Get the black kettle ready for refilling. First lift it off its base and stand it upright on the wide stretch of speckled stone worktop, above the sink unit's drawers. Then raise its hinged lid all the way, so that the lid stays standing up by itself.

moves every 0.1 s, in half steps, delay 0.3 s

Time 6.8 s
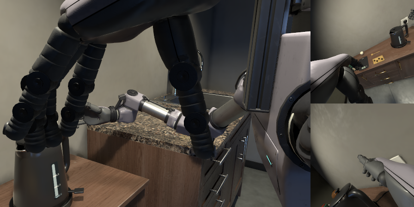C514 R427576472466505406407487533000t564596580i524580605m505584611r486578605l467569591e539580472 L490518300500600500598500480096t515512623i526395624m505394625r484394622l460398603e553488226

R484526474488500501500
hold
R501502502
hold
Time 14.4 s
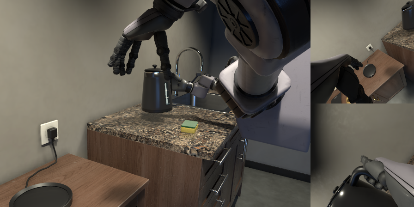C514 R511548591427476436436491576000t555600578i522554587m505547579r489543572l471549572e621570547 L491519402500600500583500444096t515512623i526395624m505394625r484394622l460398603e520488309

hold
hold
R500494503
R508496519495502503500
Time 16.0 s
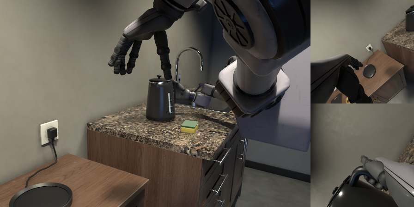C514 R516563601425475439439491579000t555600578i522553586m505547579r489542572l471549572e616572547 L491518401500600500583500444096t515512623i526395624m505394625r484394622l460398603e520489309

Ri500500496m500501497r500501498
R497504500500500500500i500500497
R497502500t502499500i500504503m500502506r500504507l500502505
R498496501t506497501i501516514m500519524r499517524l498509512
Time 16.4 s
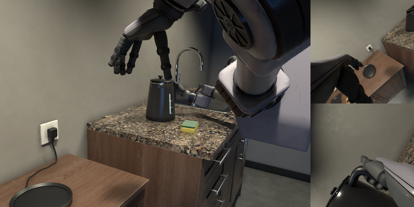C514 R516563601425475439439490579000t555600578i522552585m505546578r489542571l471549572e615572547 L491519401500600500583500444096t515512623i526395624m505394625r484394622l460398603e520489309

Rt509496502i502522517m500534530r498528530l497514517
Rm500534522r498531523l497516513
Ri501512505m500519508l498511506
Rt501499500i501508503m500508502r499510503
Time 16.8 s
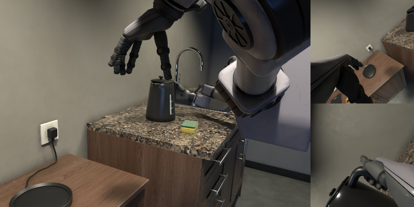C514 R516562602425476439439489579000t559598579i523562595m505556596r488551589l470554582e615572547 L491518401500600500583500444096t515512623i526395624m505394625r484394622l460398603e520489309

hold
hold
R503506505
R507506517
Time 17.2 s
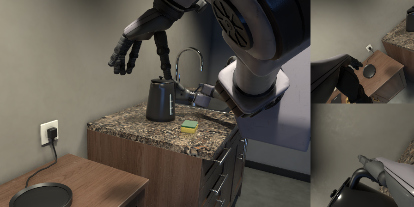C514 R516562602425475439439490579000t564596580i524579604m505584611r486578605l467568591e615572547 L491519401500600500583500444096t515512623i526395624m505394625r484394622l460398603e520489309

R518504539
R523494557502500496500
R525474563513498491500
R523454557523494484500
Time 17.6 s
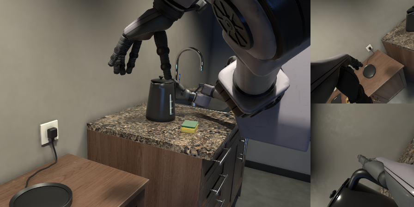C514 R517563604425475439439490579000t564595580i524580605m505584611r486578606l467568591e613570549 L491518401500600500583500444096t515512623i526395624m505394625r484394622l460398603e520489309

R517438542528492480500
R511432526528494480500
R505456511518496487500
R502484503508498494500
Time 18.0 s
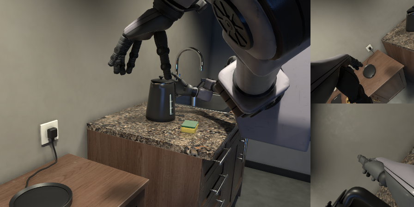C514 R522557616425488435436487576000t564595580i524580605m505584611r486578606l467568591e604558556 L491518401500600500583500444096t515512623i526395624m505394625r484394622l460398603e520489309

hold
hold
hold
hold
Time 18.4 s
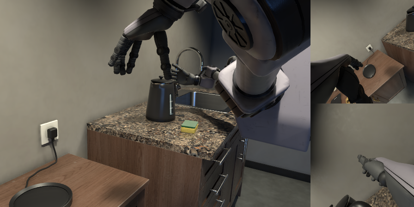C514 R523549619427501432433483572000t564595580i524580605m505584611r486578606l467568591e603553558 L491518401500600500583500444096t515512623i526395624m505394625r484394622l460398603e520489309

R499500498
R496500498
R496500498
hold
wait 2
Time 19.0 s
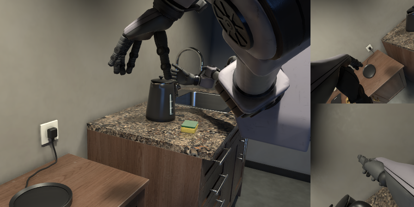C514 R523550618426501432433483572000t564595580i524580605m505584611r486578606l467568591e603554557 L491518401500600500583500444096t515512623i526395624m505394625r484394622l460398603e520489309

Rt506493504i500502505m500500501r500499500
Rt512468521i500510516m500505506r501492497l501497499
Rt499437538i501519518m500509509r502475487l503485494
Rt463416539i502522511m500515511r502467471l505475482
Rt446430523i501509504m500513507r502473467l505476474
